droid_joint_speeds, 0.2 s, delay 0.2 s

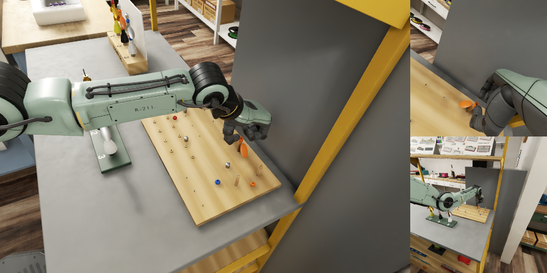R joints 23 45 48 9 -53 -14, 820 -264 69, 5 -1 -100, 98 -21 6, 9, tips 22 36 128, 24 77 130, 8 53 89, -13 48 80. Torso joints 720. Base. Camera 408 -553 570, 48 51 -72, 77 -64 6

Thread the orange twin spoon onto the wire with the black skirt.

[-0.01, 0.02, -0.12, 0.01, 0.10, -0.01, 0.96, 0.001, 0.018, -0.001, 0.001, -0.026, 0.000, 0.000, 0.000, 0.000, 0.000, 0.000, 0.000, 0.000, 0.000, 0.000, 0.00]
